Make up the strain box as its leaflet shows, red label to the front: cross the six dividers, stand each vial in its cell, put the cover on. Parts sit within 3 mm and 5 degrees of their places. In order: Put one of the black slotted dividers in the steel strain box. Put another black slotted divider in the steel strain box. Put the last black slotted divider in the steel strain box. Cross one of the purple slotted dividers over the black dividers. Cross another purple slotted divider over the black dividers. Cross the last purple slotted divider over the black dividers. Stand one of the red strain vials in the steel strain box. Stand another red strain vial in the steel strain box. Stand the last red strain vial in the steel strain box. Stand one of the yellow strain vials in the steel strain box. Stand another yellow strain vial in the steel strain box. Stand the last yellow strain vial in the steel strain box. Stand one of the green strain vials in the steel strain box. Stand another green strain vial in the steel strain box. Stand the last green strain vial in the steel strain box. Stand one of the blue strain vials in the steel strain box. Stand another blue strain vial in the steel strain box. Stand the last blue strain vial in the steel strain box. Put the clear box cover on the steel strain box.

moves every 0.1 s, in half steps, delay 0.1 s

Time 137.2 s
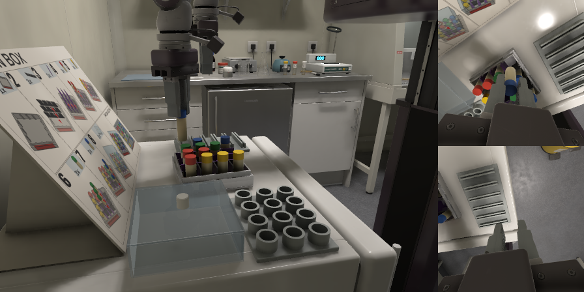C520 R489523454499600500481500598023e524404458 L476540399500600500550500587020e529438389

L502558499
L503556498
L503544498
L503528498
L503516501
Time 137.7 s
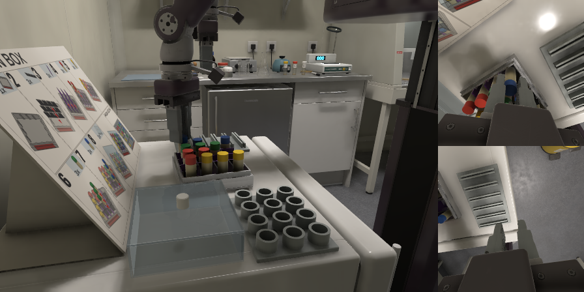C520 R489523454499600500481500598023e524404458 L476553399500600500550500586020e528450389

L503508501
L502504499
hold
hold
L503500498500500500510
hold
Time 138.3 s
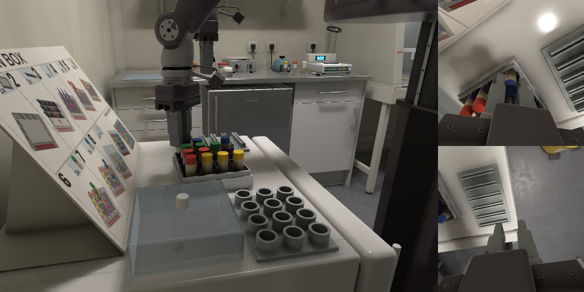C520 R489523454499600500481500598023e524404458 L476554399500600500550500586020e528452389

hold
hold
hold
hold
L502496499
L502482499
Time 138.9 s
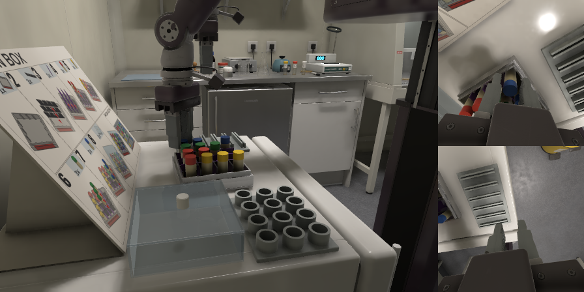C520 R489523454499600500481500598023e524404458 L476554399500600500550500586030e528452389

L502468499
L505458492500496500500
L505458481500492500500
L508472455500484500500
L514488431500476500500
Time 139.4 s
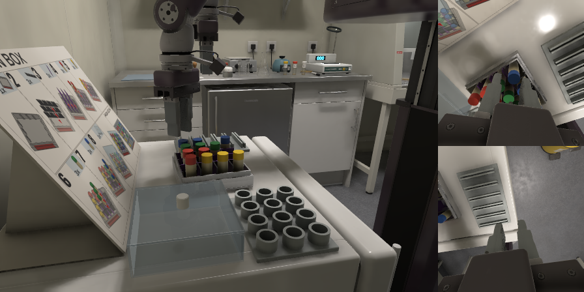C520 R489523454499600500481500598023e524404458 L476546396499600500547500588030e528444388

L516496404500468500500
L518498386500462500500
L521500377499458498500
L521500377499456498500
L521500377500456500500
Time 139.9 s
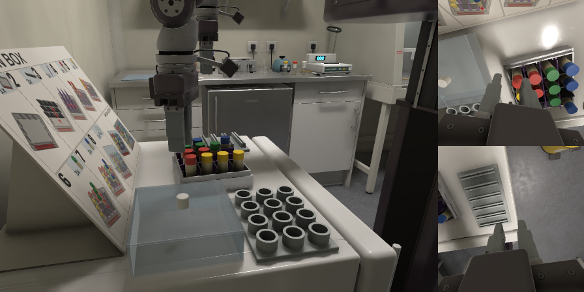C520 R489523454499600500481500598023e524404458 L481546366499600500512500599030e528438369

L521498380500458500505
L517498394499464498500
L515500413497470499500
L511508444498480501500
L506516471500490500500
